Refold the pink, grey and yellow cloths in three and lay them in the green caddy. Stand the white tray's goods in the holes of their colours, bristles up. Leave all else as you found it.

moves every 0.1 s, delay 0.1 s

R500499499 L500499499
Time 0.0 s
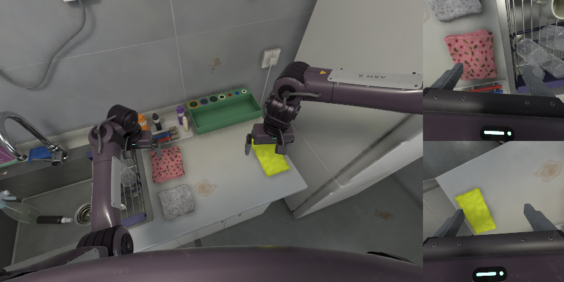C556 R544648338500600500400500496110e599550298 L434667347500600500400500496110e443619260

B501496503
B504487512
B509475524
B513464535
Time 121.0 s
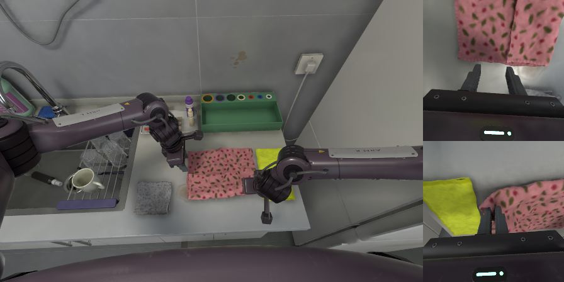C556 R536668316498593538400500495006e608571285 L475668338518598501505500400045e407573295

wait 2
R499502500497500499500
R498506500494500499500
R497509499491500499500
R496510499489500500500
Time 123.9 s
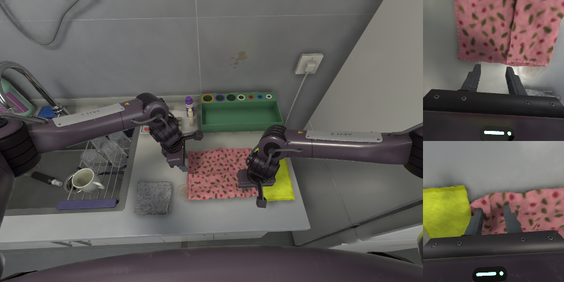C556 R534673318500600509400501491036e599572293 L475668338518598501505500400045e407573295

R503483506501489499500
R502489507500487499500
R501496508499486499500
R501498507499485499500
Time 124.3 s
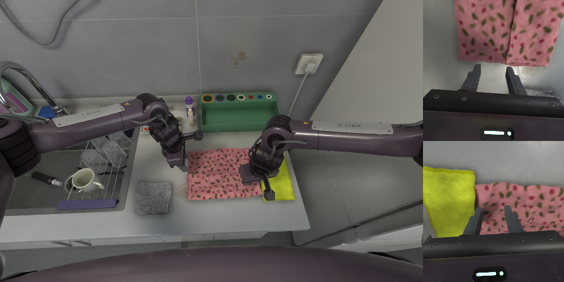C556 R535668321499600508404502472042e600569294 L475668338518598501505500400045e407573295

R501498508499485499500
R501498508499486500500
R500498507500486500500
R501499507500486499500
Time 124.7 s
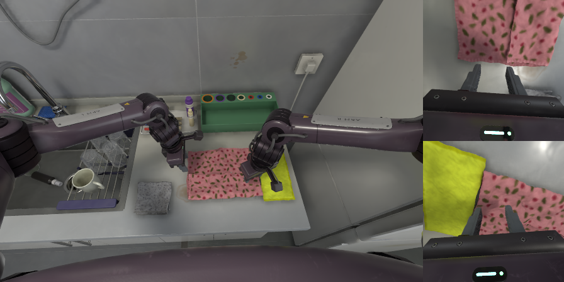C556 R536668325498600507413502451042e599567294 L475668338518598501505500400045e407573295

R500499508499485499500e493494507
R500499508499485499500
R501498507500486499500
R501498507500486499500
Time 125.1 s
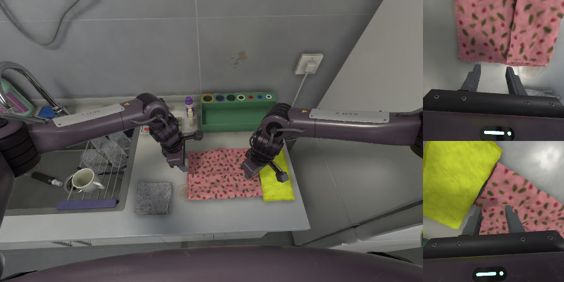C556 R536668328498600506425502434042e597565297 L475668338518598501505500400045e407573295

R501499507499485499500
R500499507499485500500
R500499508500486500500
R500499507500486499500
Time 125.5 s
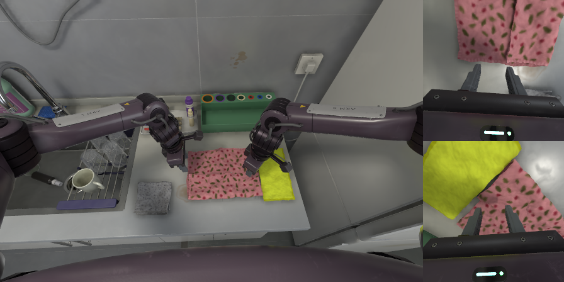C556 R536667332498600504444502417042e596564298 L475668338518598501505500400045e407573295

R500499507499485499500
R500499507499486499500
R500499507500486499500e491494507
R500499507500485499500
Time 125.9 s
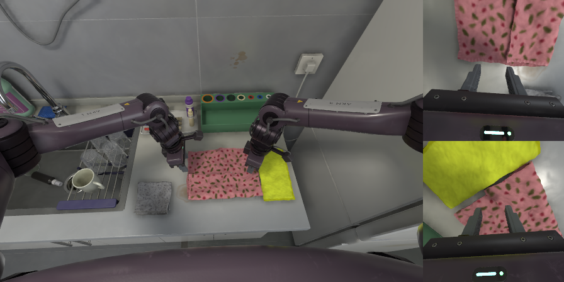C556 R536667336499600503464502407042e593562300 L475668338518598501505500400045e407573295

R500498507499485499500
R500499506499486500500
R499499506500486500500
R500499506500487499500
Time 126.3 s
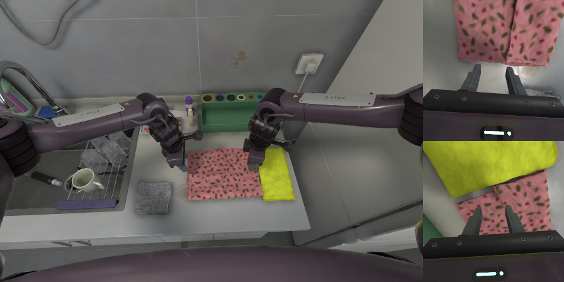C556 R536667339499600501483501401042e590560302 L475667338518598501505500400045e407573295

R500499505499488499500
R500499504499491499500
R500499503500494500500
R500499501500496500500
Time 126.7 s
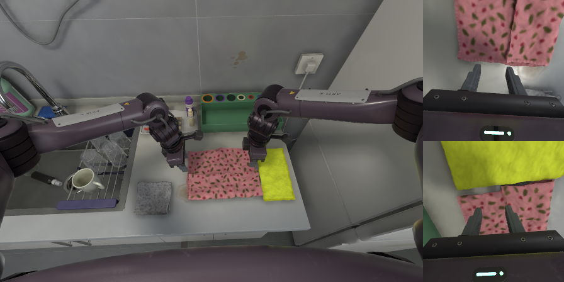C556 R536667342500600500500500400042e588559303 L475667338518598501505500400045e407573295

hold
hold
hold
R500500504 L502500505500500501500
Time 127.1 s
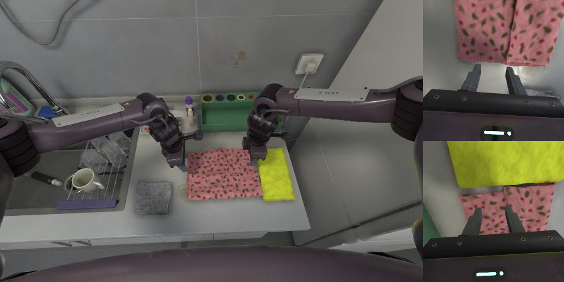C556 R536667342500600500502500400042e588559304 L475668338517598501505500400045e407573295

R500500511 L504500512500500502500
R500501516 L506500517499500503500
R501502518499499500500 L506502519499500504497
R501503519 L507504520499500505500
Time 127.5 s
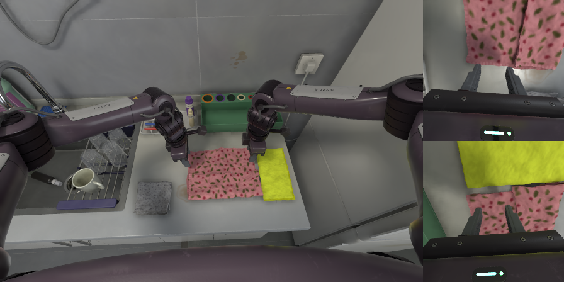C556 R537668350500600499503499400042e583560305 L478669346512599499505499400045e416573299

R501504518 L507504520499500505500
R500506516499499500500 L505504517499500506500
R500507512 L503506512499500506500
R500508507 L502508507499500505500
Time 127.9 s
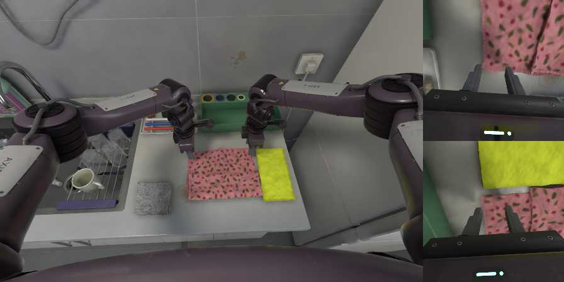C556 R537671356500600497504497400042e576562307 L480671353505600497505497400042e431572303

R500509503500499499500 L500508503499501505500
R500512500 L500510500
R499514499500500500500 L499513499
R500512499 L498513499
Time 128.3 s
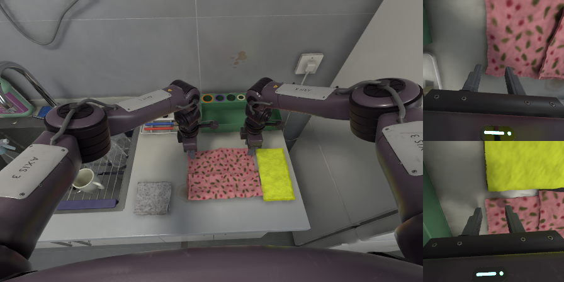C556 R537676357500600497504497400042e572566308 L480676354500600496504496400042e439574303

R500509499 L499510499
R500505498 L500505498
hold
hold
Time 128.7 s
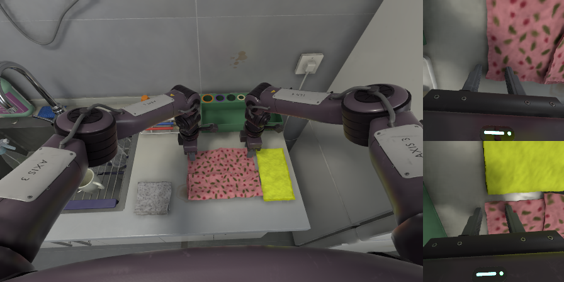C556 R537679357500600497504497400042e571568308 L480679354500600496504496400042e442576303

R500500499
R500500499500500500497 L499500497500500500497
R500500497 L499500495500499500500
R500500496 L499500494
R500500495 L499500494500500500497
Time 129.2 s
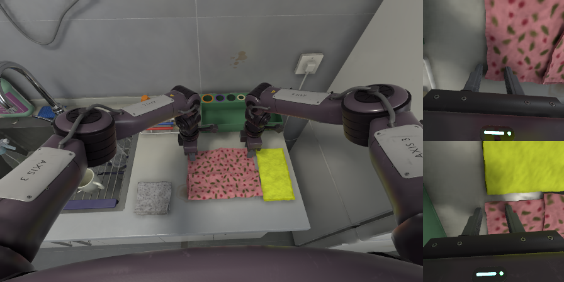C556 R537679357500600496504496400042e572568308 L480679353500600496505496400039e440576303

R500500494 L499500493
R500500494500500500497e497499502 L499500494500500500497
R500500494 L499500494
R500500494500500500497 L499500494500500500497
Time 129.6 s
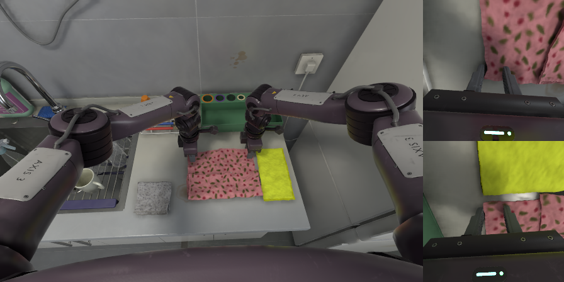C556 R537679355500600496504496400036e573567308 L480679352500600496505496400033e439576303

R500500494 L499500494
R500500496500500500497 L499500495501500500497
hold
R499500498500500500497 L499500498500500500497
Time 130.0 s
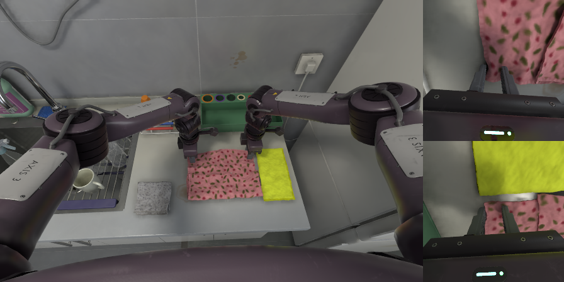C556 R537679354500600496504496400027e574567307 L480679350500600496505496400024e437576303

hold
R500500499500500500497 L499500499500499500497
hold
R499500499500500500497 L499500499500500500497
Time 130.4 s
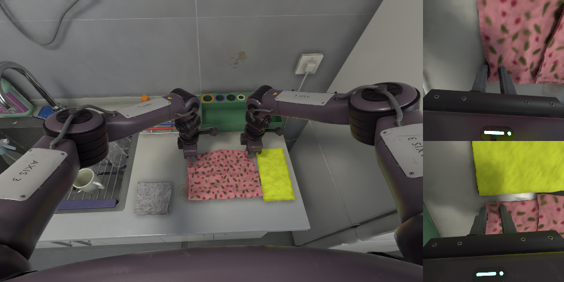C556 R537679354500600496504496400021e574567308 L480679350500600496505496400018e437576303

hold
R500500499500500500497 L499500500501500500497
hold
R500500499500500500497 L499500499501500500497
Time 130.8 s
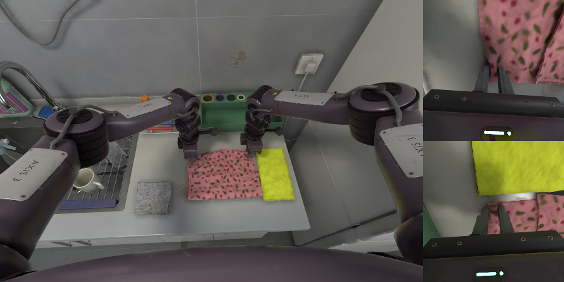C556 R537679354500600496504496400015e574567308 L480679350500600496505496400013e437576303

hold
R500500499501500500497 L499500499500500500497
hold
R500500500500500500497 L499500499500500500497
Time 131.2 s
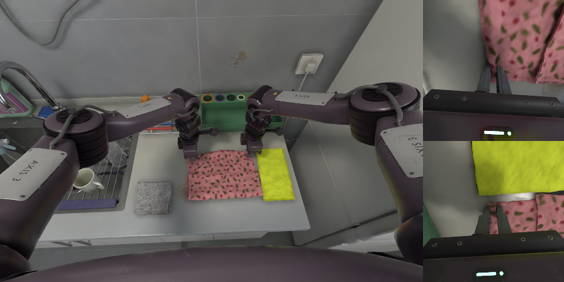C556 R537679354500600496504496400009e574567308 L480679350500600496505496400008e437576303

hold
R499501499500500500497
hold
hold
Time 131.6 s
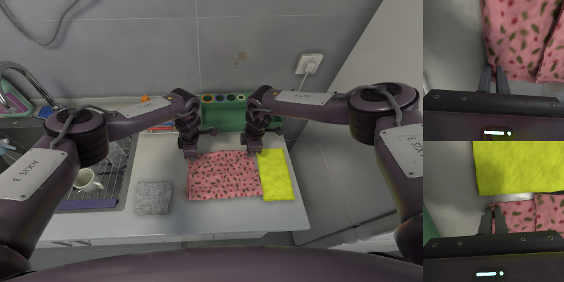C556 R537679354500600496504496400005e574567308 L480679350500600496505496400008e437576303

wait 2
R500496498501499500500 L499496499502500500500
R500492497503499500500 L499492498503500500500
R499487496504500500497 L499487496503499500500
R500483494504500500500 L499484494504499500500
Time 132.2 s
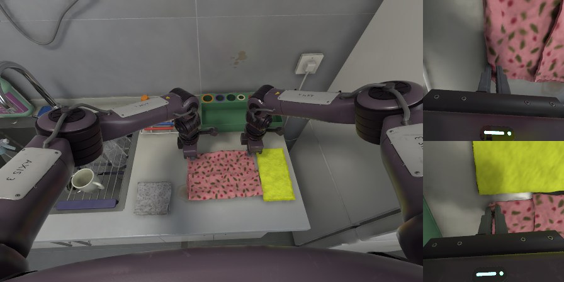C556 R537676353500600499505499400005e578564306 L480676349500600499505499400008e432575302

R500483492504500500500 L500483492504500500500
R500484491505500500507 L500484491505500500500
R500485490506500500500 L500485490506500500500
R500487488507500500507 L500487488507500500500
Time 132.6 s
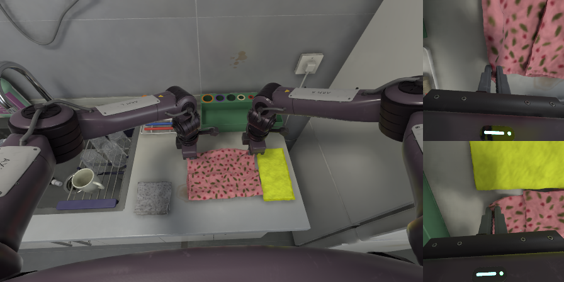C556 R537669350500600507505507400004e586560304 L480669346500600507505507400008e424572302

R500488487508500500500 L500488486507500501500
R501489484508500500500 L500488484508500501500
R501491482508500501500 L501489483508500500500
R501492482508500501500e513494492 L501492482508500500500
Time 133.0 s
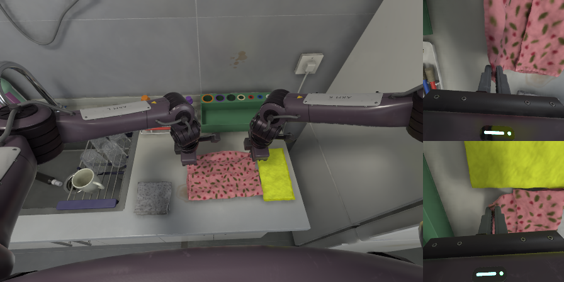C556 R538665343499598519505519402004e595558300 L481664340499598519505519402007e416570300

R500495482508500500500e511497493 L500495482508500501500
R500498483508500500500e512502492 L500498482508500501500
R501500482508500500500e512505491 L500500483508500500500
R501501482509500501500e510503491 L501501482508500500500
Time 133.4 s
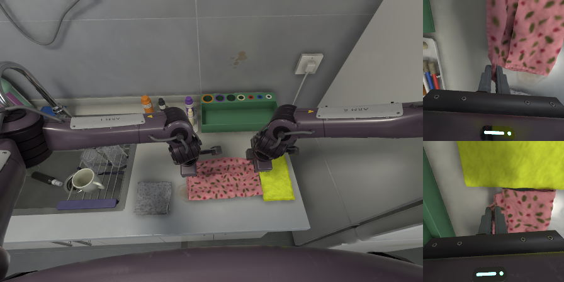C556 R538664335499594533505533406004e600558296 L481663332499594533505533406006e412571298

R500503481509500501500 L501503481509500501500
R500504482509500500500 L500504481509500501497
R501504483509500500500 L500504483509500500500
R500505484508499501500 L500505484508500500500
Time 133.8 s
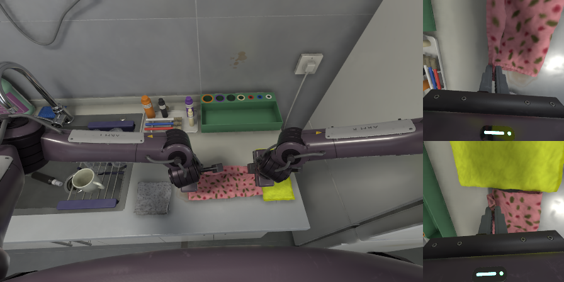C556 R538666328498589545504545411004e604560292 L481665324498589545505546411005e411574297

R500507485508499501500e507510490 L500508485507500501507
R500508486507500500500e508513490 L501509487507500501500
R500510488506500500500e505514491 L501511488507500500507
R500510490506500501500e503511493 L500511490506500500500
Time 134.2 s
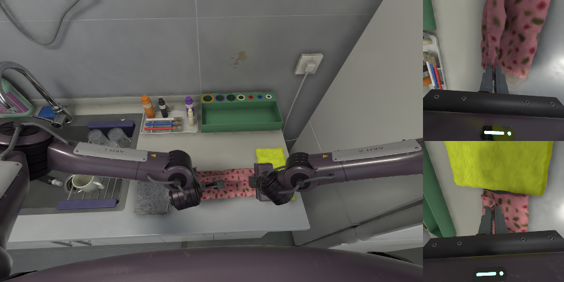C556 R538669323498585553505553415004e607565288 L481669320497584554505554416004e413578296

R500509492505500501500e500509496 L499509492504500500500
R500506494504500500500e499506499 L499507494503500500500
R499503497 L499504496
hold
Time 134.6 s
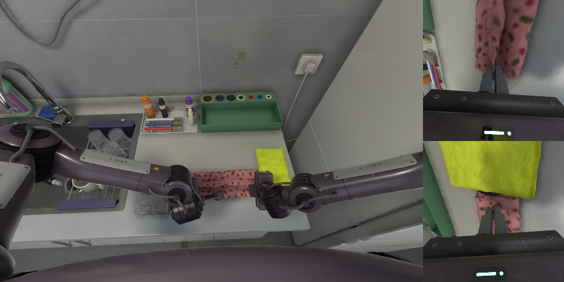C556 R539672321498582558504558418004e607568287 L481672317497582558505558418004e414579297

hold
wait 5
R500500499500500500510 L500500499500500500510
hold
hold
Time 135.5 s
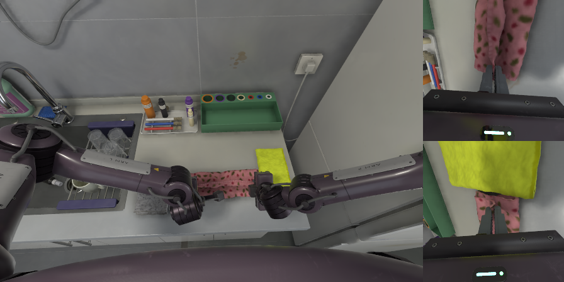C556 R539673321498582557504557418013e607568287 L481673317497582557504557418004e415579297

L499499499
hold
hold
R500499499500500500514 L500499499501500500514
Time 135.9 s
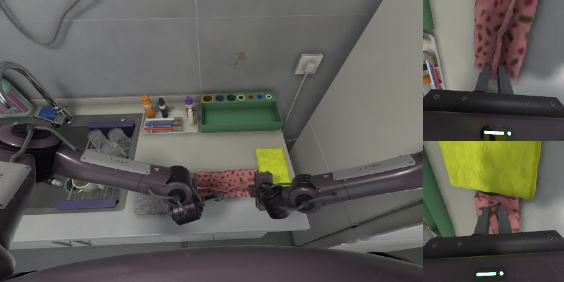C556 R539673321498582557504557418014e607568287 L481673317497582557504557418014e415579297

hold
R499499499
hold
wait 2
R500498495499500500500 L500498495498500500500
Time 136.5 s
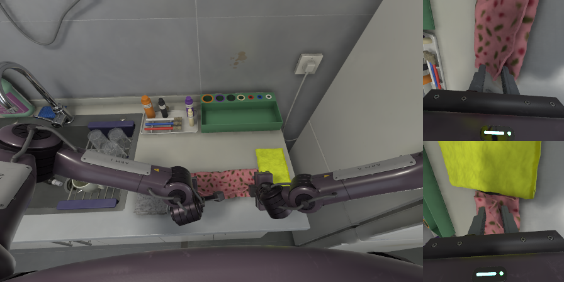C556 R539673321498582557504557418028e607568287 L482672317497581558504558419028e415579297

R501497490497500500504e507503491 L500497490496501500504
R501495487495500500500e508504488 L500496487495501500500
R500494485494500500507 L500494486494500499507
R499493487493500500500 L501493487492501500500
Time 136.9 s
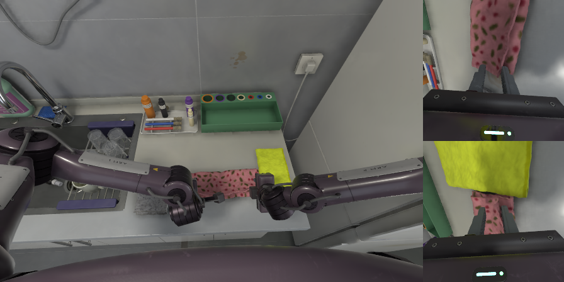C556 R539671316498586552504552414035e611568283 L482671312498586551504551414035e412581295

R499492490492500500504 L500491490491502501504
R500491492490500499500 L500490492490505502500
R500489494489500499503 L500490494489507502503
R500489495489500499500 L500489496489507502500
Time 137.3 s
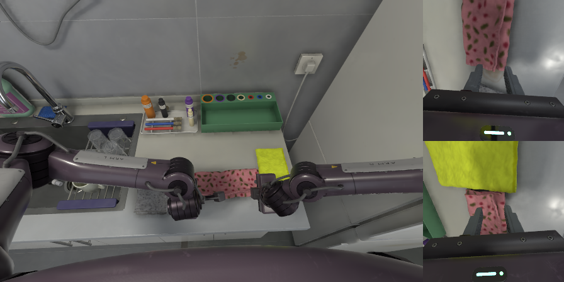C556 R539667313498591541504541409042e611569282 L482667309499592540498540408042e412580295

R500490496490500499500 L499489496490506502500e501486507
R500491497492500499500 L499491496492505502500e503485508
R500493498494500499500 L500493497495504501500e503486507
R499496498 L500496498497502501500
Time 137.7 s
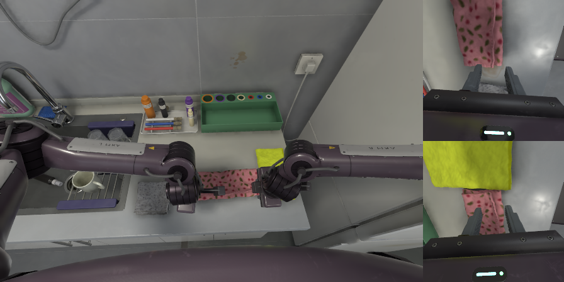C556 R539663311499596527505527404042e610567284 L482663308499596526488526404042e412574298

R499498498499500500503 L500498499499501500503
L499500499
L499500498500500500500
hold
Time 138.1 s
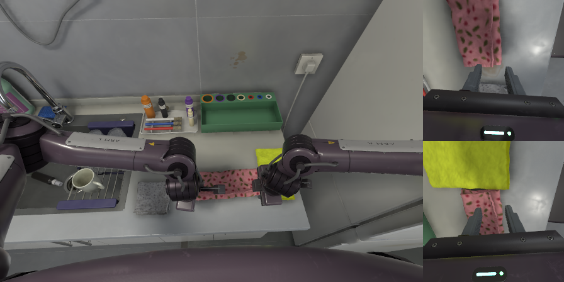C556 R539663311499597526505526404044e610567285 L482663308499597525487525404042e413573298

L500499499500500500503
hold
hold
R499499501500497499500 L499500501500497499500
R498499503500494499500 L498500503499494499500e502494503
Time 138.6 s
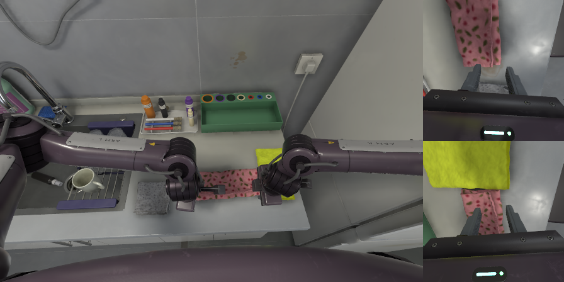C556 R539663311499597526505526404045e609567285 L482663308499597525487525404045e412574298

R497500504499492499500 L498500504498491499500e503491505
R497500504499490499500 L499499505499488498500e502494503
R497500505499488498500 L498500505498486497500e499496501
R497499505498487498500 L497500505498486497500e499494502
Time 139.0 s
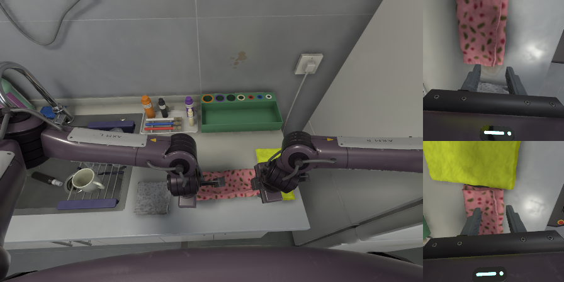C556 R538663314497597524522524405045e609566286 L481663310498598522506522403045e413571299

R497499506498487498500 L497499506498485497500e501492503
R497500506499487498497 L498500505497485497500e500496501
R497500505499486498500 L499500505497485497500e499499500
R497499505498486498500 L498500505498485497500e498503498
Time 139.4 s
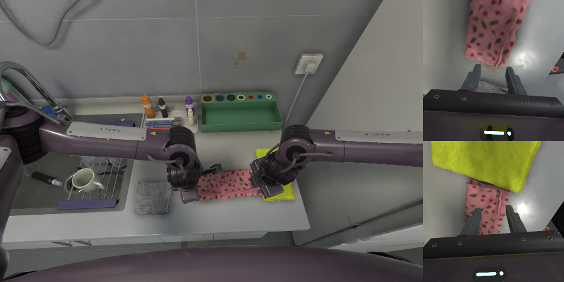C556 R537663317495598521542521412044e607565288 L481663313498598517530517406045e413569300

R497499505498487498500 L498500505498485497500
R497500504499487498500 L498500504498485497500
R497500504499486498500 L498500504498485497500
R497500504498486498500 L498500503497485497500
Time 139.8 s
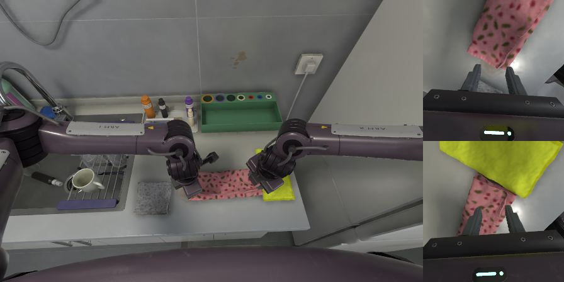C556 R536663319494598517560517422042e606564290 L480664315499599513551512415045e412571299

R498500504498487498500 L499500504497485497500
R498500503498487498500 L499501503498485497500
R498500503499486498500 L499501503498485497500
R498500502499486498500 L498501502498485497500
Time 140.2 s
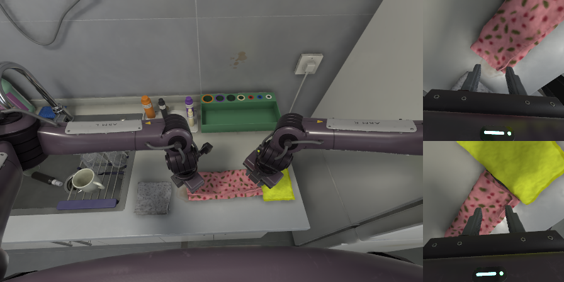C556 R535664321494599513576513436042e604563292 L480664317501600509570506429045e411572298

R498500502498487498500 L499501502498485497500
R498500502498487498500 L499501502498485497503
R499501502498486499500 L499501502497485497500
R499501502499486498500 L500501502497485497500
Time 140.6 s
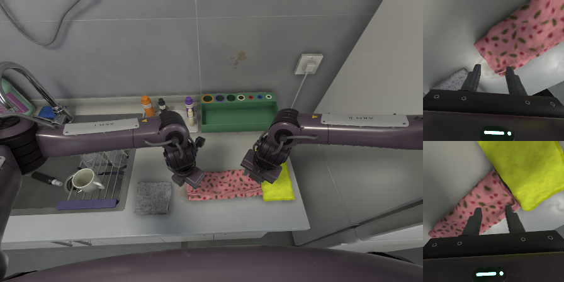C556 R535664322494599509587509451042e602563294 L480665318503600506584501445045e410574296

R499501501499487498500 L500501502498485497500
R499501501498487498500 L499501501498486497500
R499501501498486498500 L500501500498486497500
R499501501499486498500e492496507 L500502500498485497500
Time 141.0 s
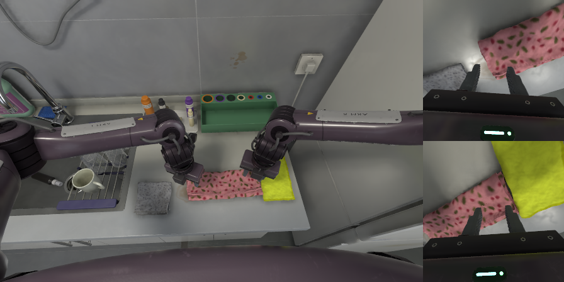C556 R534665323496600505596505473042e599562296 L480666320507600503595494468048e408576295

R500501500499487498500 L500502501497485497500
R500501499498487498500 L500502500497485497500
R499501499498487498500 L500502500498485497500
R500502499499487498500 L500503500498485497500
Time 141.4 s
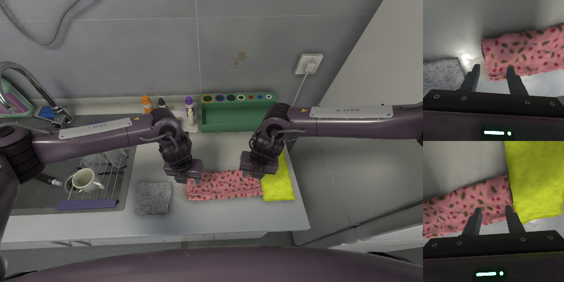C556 R534666324498600502600502490042e596561299 L480667320510599501599490489048e407578293

R500505499499489499500 L500506499498489498500
R500509499499493499500 L500509499499493499500
R500517499 L500516499500496499500
R500522499500499500500 L500522499
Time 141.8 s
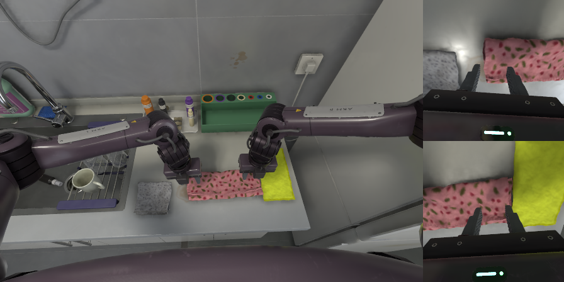C556 R534671324500600500600500504042e593563300 L480672320513599500599487505048e406581291

R500520499 L500521499
R500515499 L500515498
R500508499 L500507499
R500502499501500500497 L500502499
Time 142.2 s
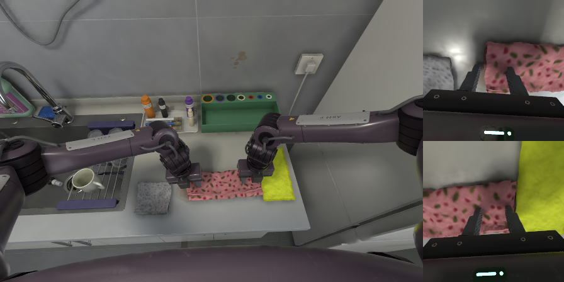C556 R534678323500600500600500505042e592566300 L480678320513599500599487505048e408584290

hold
hold
hold
hold
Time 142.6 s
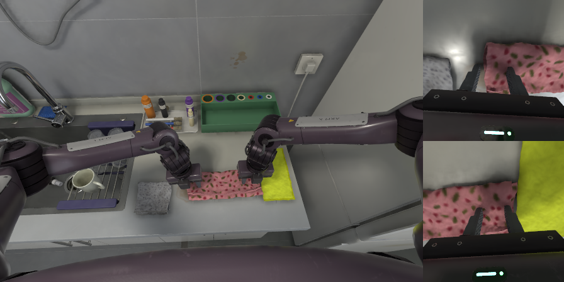C556 R535678324500600500600500505039e592566300 L480679320513599501599487505048e408584290

hold
R500500499
R499501499499501500496 L500500498500500500496
L502500498
R498500498 L503500498
R497500498 L504500499
R497500499500499500496 L504499499500500500496
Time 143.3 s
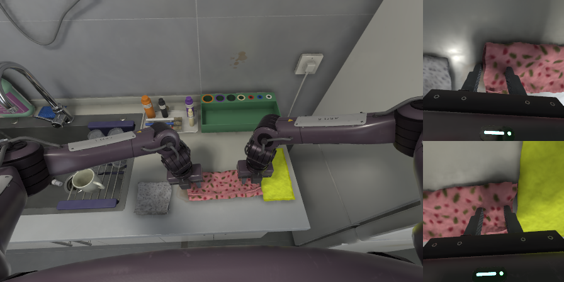C556 R534678324500600500600500504035e591567300 L481679320513599501599487505044e409584291

R497500499 L505499499
R497500499500500500496 L504499500500500500496
R496500499 L504499500
R497500499500500500496 L504499500500500500496
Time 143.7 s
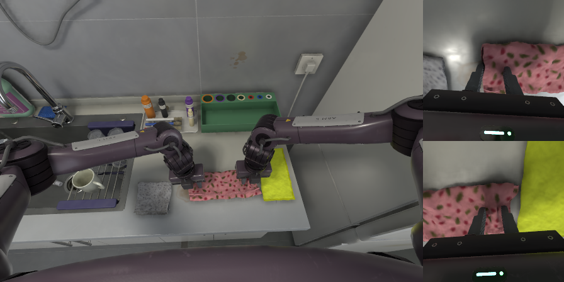C556 R532678324500600499600500504028e590567301 L483678320513599500599487505036e410584291

R497500499 L503499499
R497500498500500500496 L503499499500500500496
R497500498
R499501499501500500496 L500499499500500500496
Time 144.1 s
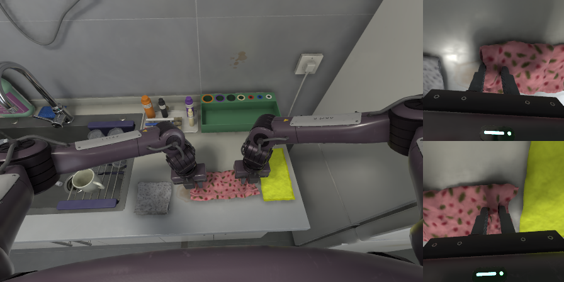C556 R531678323500600499600500504020e589567301 L485678320513599500599487505028e411585292

hold
R500500499500500500496 L500500499500500500496
hold
R500500499500500500496 L500500499500500500496
